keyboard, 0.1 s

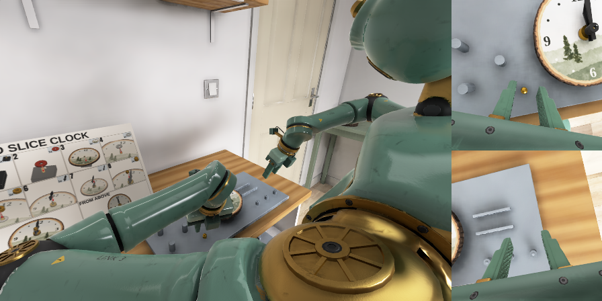R 178 391 685, -27 92 29, 74 0 67, 45. L -47 427 445, -14 92 37, 94 1 34, 32. Base. Camera 483, 1 41 91, 100 -3 0

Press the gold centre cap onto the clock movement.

L> f1
